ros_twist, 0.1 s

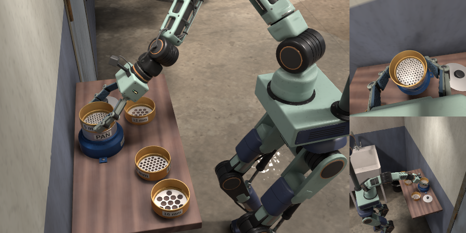R 638 -49 966, 76 3 -65, 4 -100 0, 104. Camera 628 863 1748, -18 -72 -67, -97 25 0

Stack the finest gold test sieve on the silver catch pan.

twist: {linear: {x: 0.002, y: 0.000, z: -0.013}, angular: {x: -0.03, y: -0.02, z: 0.01}}
gripper: {position: 0.130}
